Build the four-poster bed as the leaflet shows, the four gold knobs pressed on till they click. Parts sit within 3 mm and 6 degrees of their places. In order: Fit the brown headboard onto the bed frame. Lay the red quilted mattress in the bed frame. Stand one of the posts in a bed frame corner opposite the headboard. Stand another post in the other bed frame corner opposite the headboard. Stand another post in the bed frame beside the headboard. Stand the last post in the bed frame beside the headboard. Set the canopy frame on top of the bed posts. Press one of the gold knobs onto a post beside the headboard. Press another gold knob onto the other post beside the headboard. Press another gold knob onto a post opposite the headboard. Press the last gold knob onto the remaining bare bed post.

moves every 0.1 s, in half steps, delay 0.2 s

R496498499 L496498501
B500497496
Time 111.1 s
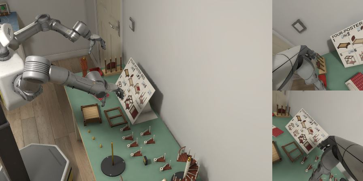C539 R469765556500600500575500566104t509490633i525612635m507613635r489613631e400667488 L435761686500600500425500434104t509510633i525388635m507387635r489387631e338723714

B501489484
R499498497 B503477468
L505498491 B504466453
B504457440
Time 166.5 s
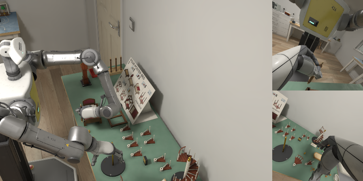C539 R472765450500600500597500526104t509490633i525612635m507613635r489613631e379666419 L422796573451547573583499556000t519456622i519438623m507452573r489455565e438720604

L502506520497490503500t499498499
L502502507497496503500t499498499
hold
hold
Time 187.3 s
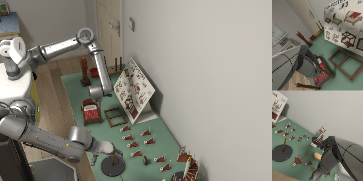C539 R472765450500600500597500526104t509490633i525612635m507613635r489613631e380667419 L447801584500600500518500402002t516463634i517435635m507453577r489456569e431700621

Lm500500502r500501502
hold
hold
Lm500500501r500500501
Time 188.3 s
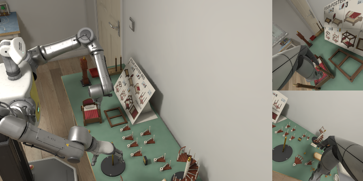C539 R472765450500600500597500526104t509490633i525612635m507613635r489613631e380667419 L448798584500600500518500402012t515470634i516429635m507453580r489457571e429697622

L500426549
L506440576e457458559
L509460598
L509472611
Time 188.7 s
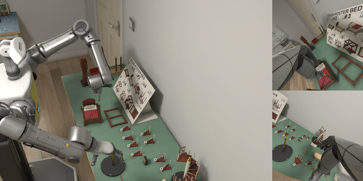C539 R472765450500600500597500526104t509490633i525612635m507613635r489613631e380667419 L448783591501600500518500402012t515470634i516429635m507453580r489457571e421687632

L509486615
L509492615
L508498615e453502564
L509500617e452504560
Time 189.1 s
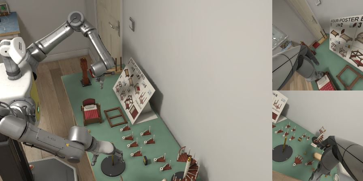C539 R472765451500600500597500526104t509490633i525612635m507613635r489613631e380667419 L450778613500600500518500402012t515470634i516429635m507453580r489457571e410685649

L510504615e454508556
L510506615e457516553
L510508615e459516547
L511508618e460516543
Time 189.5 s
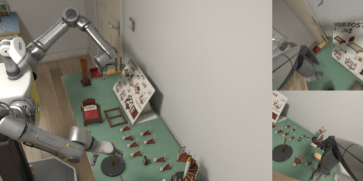C539 R472765450500600500597500526104t509490633i525612635m507613635r489613631e380667419 L453778637500600500518500402012t515470634i516429635m507453580r489457571e400686661

L511508618e463518540
L511510616e467520535
L509510615e471520530
L510512613
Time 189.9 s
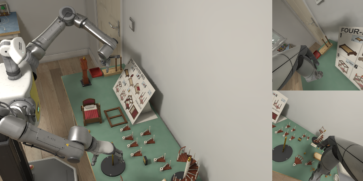C539 R472765450500600500597500526104t509490633i525612635m507613635r489613631e380667419 L455780662500600500518500402012t515470634i516429635m507453580r489457571e391689670

L512512614
L514514615
L514516615501498496500
L514518615
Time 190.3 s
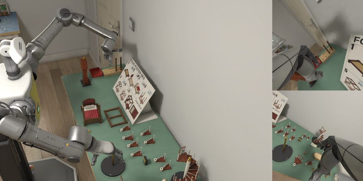C539 R472765451500600500597500526104t509490633i525612635m507613635r489613631e379667419 L458783686499600500518500402012t515470634i516429635m507453580r489457571e386694676

L515520613
L516522609
L515522604e523538501
L516522596
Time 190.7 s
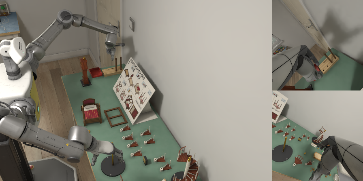C539 R472765451500600500597500526104t509490633i525612635m507613635r489613631e379667419 L461787710500600499519499402012t515470634i516429635m507453580r489457571e386702679

L513516574
L509510547
L505504523
hold
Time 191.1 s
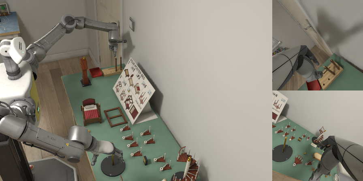C539 R472765451500600500597500526104t509490633i525612635m507613635r489613631e379667419 L463792728500600499519499402012t515470634i516429635m507453580r489457571e390709679

hold
hold
hold
hold
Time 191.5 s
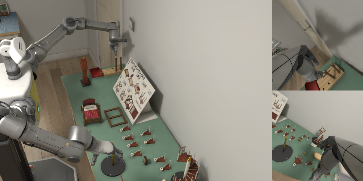C539 R472765451500600500597500526104t509490633i525612635m507613635r489613631e379667419 L464792730501600500519500402012t515470634i516429635m507453580r489457571e390710679

L498498499
hold
L499498497
hold
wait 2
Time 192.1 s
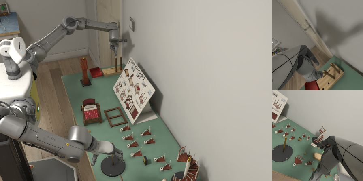C539 R472765451500600500597500526104t509490633i525612635m507613635r489613631e379667419 L464792730501600500519500402012t515470634i516429635m507453580r489457571e390710679

L499514496499500502500
L502532494
L504544495499502502500
L501542498
L498534499
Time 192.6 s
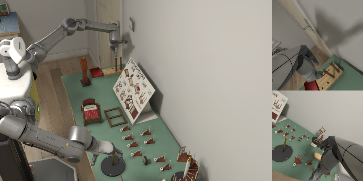C539 R472765451500600500597500526104t509490633i525612635m507613635r489613631e379667419 L465797729500600500518500402012t515470634i516429635m507453580r489457571e392713679

L496524499
L496512499
hold
hold
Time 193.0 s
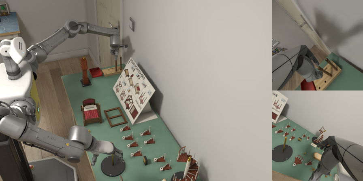C539 R472765451500600500597500526104t509490633i525612635m507613635r489613631e379667419 L465804729499600500518500402012t515470634i516429635m507453580r489457571e394717679

Lt500498500i500501500
Lt501495500i500504500
L498498499t501495500
Lt501495500i500504500
Lt501495500i501504500
Lt501496500i501504500
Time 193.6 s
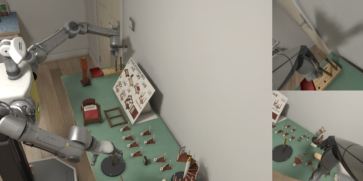C539 R472765451500600500597500526104t509490633i525612635m507613635r489613631e379667419 L465804729500600500518500402006t516465634i516433635m507453580r489457571e394717679

Lt501496500i501504500
Lt501496500i500504500
Lt500498499i500501499m500500499r500500499
Li500501499m500500498
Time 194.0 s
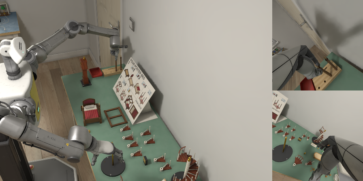C539 R472765451500600500597500526104t509490633i525612635m507613635r489613631e379667419 L465804729500600500518500402001t517461635i517436636m507453580r489457571e394717679

L498496499r500500498
L498480499m500501498
L498460499
L496444494500498500500
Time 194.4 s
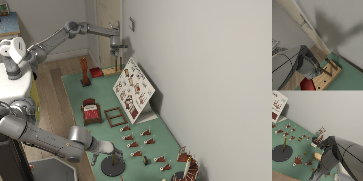C539 R472765451500600500597500526104t509490633i525612635m507613635r489613631e379667419 L465803729500600500518500402001t517461634i517436635m507452578r489457570e393716679

L490436486500496500500
L477432467500494500500
L463436447500494500500
L449446428500494500500
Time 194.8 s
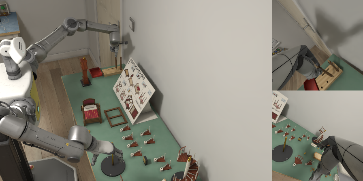C539 R472765451500600500597500526104t509490633i525612635m507613635r489613631e379667419 L464792727500600500520500402000t517461634i517436635m507453577r489457569e389708679

L440456414499492502500
L438468409499492502500e460454501
L439476407497492501500
L437482407497492501500
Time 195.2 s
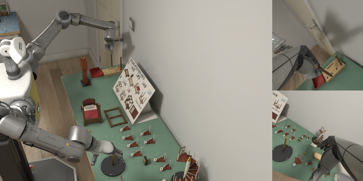C539 R472765451500600500597500526104t509490633i525612635m507613635r489613631e380667419 L454782712501600501524500403000t517461634i517436635m507453577r489457569e378696681

L437486407497492503500
L435490404499492504500
L435492404499492504500
L437494405499492502500e491482495
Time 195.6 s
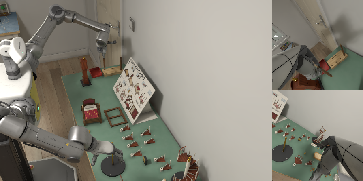C539 R472765451500600500597500526104t509490633i525612635m507613635r489613631e380667419 L439778690501600500530500405000t517461634i517436635m507453577r489457569e370691681

L437494405497490501500e496482492
L438496403497490503500
L438498403497492503500
L440500404499492502500
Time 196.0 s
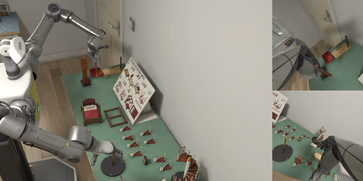C539 R472765451500600500597500526104t509490633i525612635m507613635r489613631e380667419 L428777673501600501535500406000t517461634i517436635m507453577r489457569e368688680

L442502402499492502500
L443504400497492503500e542486476
L446506399497492503500e553484469
L451510397497492501500
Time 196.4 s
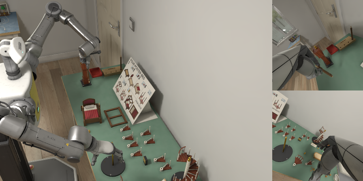C539 R472765451500600500597500526104t509490633i525612635m507613635r489613631e380667419 L416777653501600501540500408000t517461634i517436635m507453577r489457569e373685677

L458514395497492501500
L475526401497492501500
L492538406497492503500e607514433
L506552415497492503500e607526428
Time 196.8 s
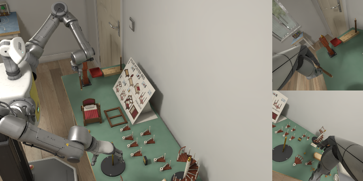C539 R472765450500600500597500526104t509490633i525612635m507613635r489613631e380667419 L407779632501600501545500411000t517461634i517436635m507453577r489457569e389684668

L514558429497492501500
L512552451
L505540474
L499524491498498499500
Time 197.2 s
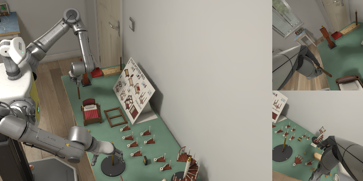C539 R472765450500600500597500526104t509490633i525612635m507613635r489613631e380667419 L409790615500600501550501413000t517461634i517436635m507453577r489457569e409690655

hold
hold
hold
hold
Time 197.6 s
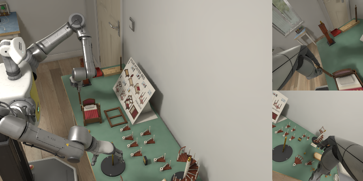C539 R472765451500600500597500526104t509490633i525612635m507613635r489613631e380667419 L410794613500600500551500414000t517461634i517436635m507453577r489457569e411692653

hold
L497502503t499499500r500500499
hold
hold
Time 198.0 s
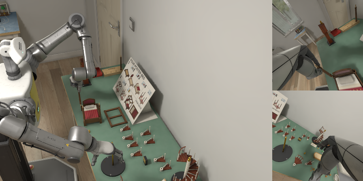C539 R472765450500600500597500526104t509490633i525612635m507613635r489613631e380667419 L410794613500600500550500414000t517461634i517436635m507453577r489457569e411692653

Lt499499500
hold
L499498502t499498500i500502500
L502500501t499498499
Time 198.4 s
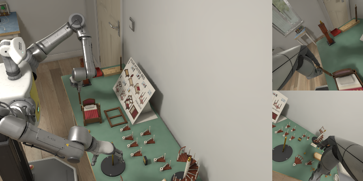C539 R472765450500600500597500526104t509490633i525612635m507613635r489613631e380667419 L410794613500600500550500414001t516462635i517436635m507453577r489457568e411693653

L504502501t500497499
L506502502498500499500t499497499i500503499
L506502502t499497499
L504502501t499498499
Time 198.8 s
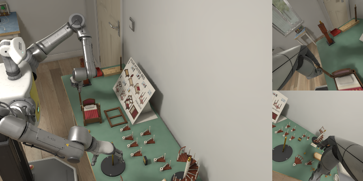C539 R472765450500600500597500526104t509490633i525612635m507613635r489613631e380667419 L411795613500600500550500414000t517461634i517436636m507453577r489457568e411693654

Lt499498499
L497500501t499498500
hold
hold
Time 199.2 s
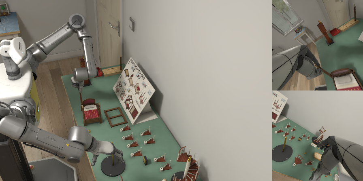C539 R472765450500600500597500526104t509490633i525612635m507613635r489613631e380667419 L412795613500600499550499414000t517462634i517437635m507453577r489457568e411693654

Lt499497499
hold
L497498501501500498500
L497498501501500496500
